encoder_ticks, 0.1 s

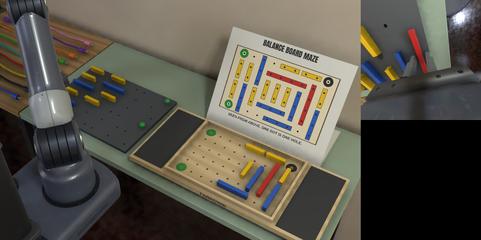R joints -51 46 95 0 40 142, 327 334 31, -1 -1 -100, -100 2 1, 26. Torso joints 525. Base. Camera -458 -754 1130, 60 42 -68, 56 -83 -2
1463,2571,3129,2047,2499,3668,26,525,0,0,2048

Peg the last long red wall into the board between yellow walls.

1462,2571,3129,2047,2500,3670,0,525,0,0,2048
